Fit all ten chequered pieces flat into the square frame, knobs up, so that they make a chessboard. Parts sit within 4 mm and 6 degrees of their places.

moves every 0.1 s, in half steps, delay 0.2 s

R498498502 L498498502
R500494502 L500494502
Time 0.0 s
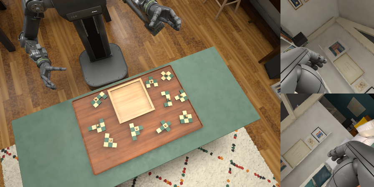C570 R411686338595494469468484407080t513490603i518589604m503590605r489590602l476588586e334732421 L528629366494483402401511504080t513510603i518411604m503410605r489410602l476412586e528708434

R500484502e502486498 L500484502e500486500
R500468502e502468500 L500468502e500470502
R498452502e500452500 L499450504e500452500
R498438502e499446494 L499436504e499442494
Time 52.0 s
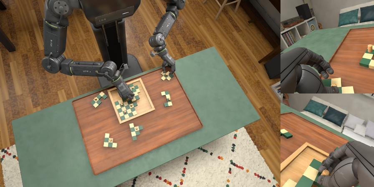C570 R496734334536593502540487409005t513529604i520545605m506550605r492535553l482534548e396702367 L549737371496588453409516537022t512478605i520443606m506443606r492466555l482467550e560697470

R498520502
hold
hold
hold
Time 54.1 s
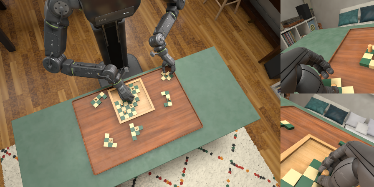C570 R496741334535593503540488409005t513529604i520545605m506550605r492535553l482534548e396703367 L549737371496588453409516537022t512478605i520443606m506443606r492466555l482467550e560697470

Rt500499500i500501500m500501500 L498532500t500494500i500506500m500506500
R498492500t500498500i500502500m500502500 L498530500t500495500i500506500m500506500
R498472500500502500500t500498500i500503500m500503499 L498520502t500495500i500506500m500506500
R495454493500506500500t500497500i500503500m500503500 L498512502t500500499i500505500m500502500
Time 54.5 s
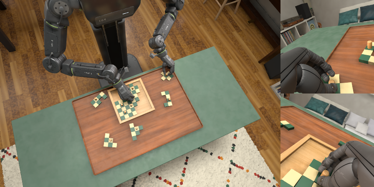C570 R496741334535593503540488409008t513528605i521546605m506551606r492535553l482534548e396703367 L549741371496588453409516537009t513472605i520450606m505450606r492466555l482467550e559698470

R481458463499518496500t500495500i500509500m500505500r500500501l500500501 Lt500497499i499502499m500501499r500500499
R465474429497530494500 Lt500497499m500501498l500500499
R453490405497540492500t500497500m500502500r500500501 Lt500495499i499501499m500503499r500500498
R447496396496544490500i499503500r500500501l501500501e493494497 Lt500496499i500502499
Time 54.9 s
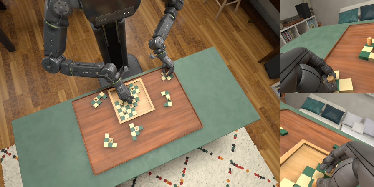C570 R493735328537593500532487406019t513523605i521554605m506556605r492534554l482533549e395702366 L549744371496588453409516537005t513471605i520454606m505452606r492466555l482467549e558699470

R445498394496544490500 Ll500500499
R445498394494544491500 L498494500
R447500394495544493500r500499501l500499501 L498474500
R447500394493544493500 L498452500500504500500e507494503
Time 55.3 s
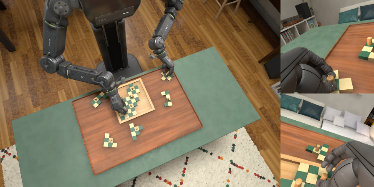C570 R485734310540591488507484401022t513522605i520557605m506557605r492534555l482533549e394701365 L549743371496588453409516537005t513471605i520453605m505452606r492466553l482467548e558698470

R449500393493546493500 L495436495502520500500e521482506
R449498393493546493500 L491432485502538500500
R449500393493544493500 L481442471502552500500
R451504397493542495500e541500477 L470458457502558500500
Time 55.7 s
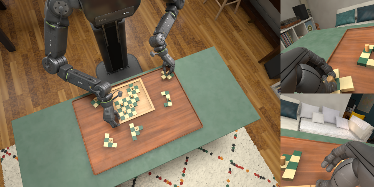C570 R476734291539588475480481404022t512522605i520557605m506557605r492534556l482532550e398702364 L548734370492589454413516546006t513471605i521453605m505452606r492466553l482467548e562696471

R458512412493538495500e539500479 L460476448502560500500
R466518433493530497500 L455486443502560498500
R479516461496520499500 L455494441502560498500
L453496439502562498500
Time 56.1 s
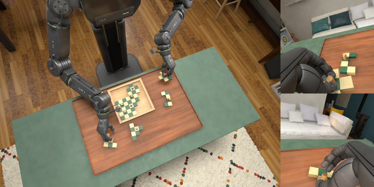C570 R469736276536586465461480410022t512522605i520557605m506557605r492534556l482532550e403702361 L543730363479589460430515570006t513471605i521453605m505452606r492466553l482467548e569692466

L455498439504562499500
L455498439504562499500
L454498437502562498500
L452498437502562498500
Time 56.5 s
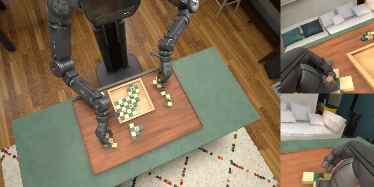C570 R467737272534586461455479413022t512522605i520557605m506557605r492534556l482532550e406702360 L535729353468590472460514590006t513471605i521453605m505452606r492466553l482467548e575690455

L452498437500562498500
R498498502 L452496437500562498500
L454496437500560498500
L454496437502560498500
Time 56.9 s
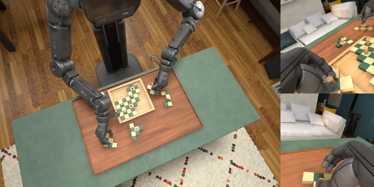C570 R467737272533586461455478413022t512522605i520557605m506557605r492534556l482532550e406702360 L526730342461591487499513599006t513471605i521453605m505452606r492466553l482467548e580685435

L454496437501560496500
L452496437499560496500
L452498437499562496500
L450500438497560496500
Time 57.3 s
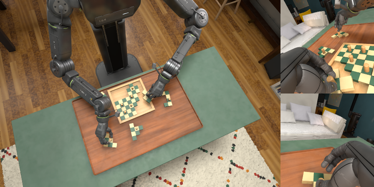C570 R467737272533586461455478413022t512522605i520557605m506557605r492534556l482532550e406702360 L519730332461592501530512595006t513471605i521453605m505452606r492466553l482467548e580681421

L453504443498556498500
L459510452498548498500
L472508470498532500500
hold
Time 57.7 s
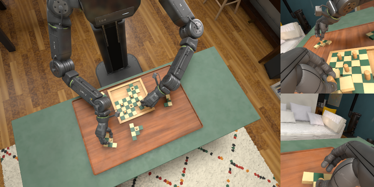C570 R467737272533586461455478413022t512522605i520557605m506557605r492534556l482532550e406702360 L511731321465593514563512577006t513471605i521453605m505452606r492466553l482467548e568680400

L494500499498506500500
hold
hold
L500498502500500498500
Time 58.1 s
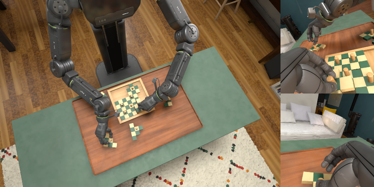C570 R467737272534586461455478413022t512522605i520557605m506557605r492534556l482532550e406702360 L509731319466593516568512572006t513471605i521453605m505452606r492466553l482467548e565681396

hold
hold
hold
hold
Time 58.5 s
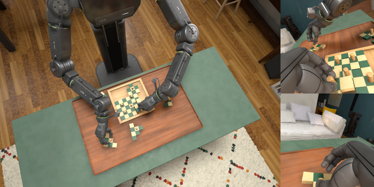C570 R467737272534586461455478413022t512522605i520557605m506557605r492534556l482532550e406702360 L509731319467593516569512572006t513471605i521453605m505452606r492466553l482467548e565680396

hold
R500496502
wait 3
L501504504495504495500
L501510506490506490500
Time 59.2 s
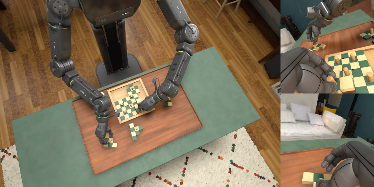C570 R467737272534586461455478413022t512522605i520557605m506557605r492534556l482532550e406702360 L509731319467593516569512572006t513471605i521453605m505452606r492466553l482467548e565680396

L501518506490506490500
L501524504
L501528504
L500528502e489506496
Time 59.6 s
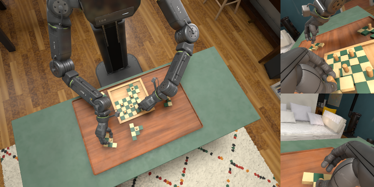C570 R467737272534586461455478413022t512522605i520557605m506557605r492534556l482532550e406702360 L509734320472595513571512569006t513471605i521453605m505452606r492466553l482467548e565681397

L500520502
hold
hold
hold
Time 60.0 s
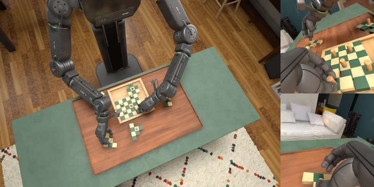C570 R467737272534586461455478413022t512522605i520557605m506557605r492534556l482532550e406702360 L510738320472595513571512569006t513471605i521453605m505452606r492466553l482467548e564682396

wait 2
L498498502
L498500502
L498506502
L498510502
L500512502
L500510502
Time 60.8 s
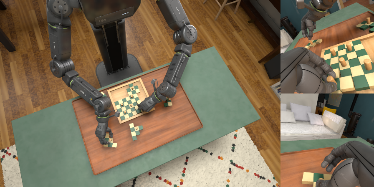C570 R467737272534586461455478413022t512522605i520557605m506557605r492534556l482532550e406702360 L509739320472595513571512569006t513471605i521453605m505452606r492466553l482467548e564682396

L498506502
L498504500498498500500
L496502501
hold
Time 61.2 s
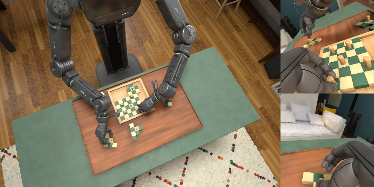C570 R467737272534586461455478413022t512522605i520557605m506557605r492534556l482532550e406702360 L509741320472595513571512569006t513471605i521453605m505452606r492466553l482467548e562683396

hold
L498500502
hold
hold
